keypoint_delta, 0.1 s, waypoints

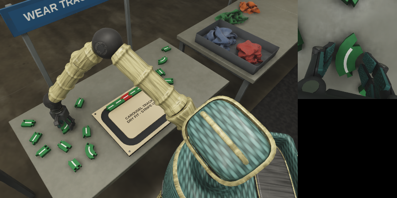R -489 1065 666, 0 100 0, -98 0 20, 65. Base. Camera 1090, 0 78 63, 100 0 0

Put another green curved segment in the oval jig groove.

R500499499476501506521501496 B500500500
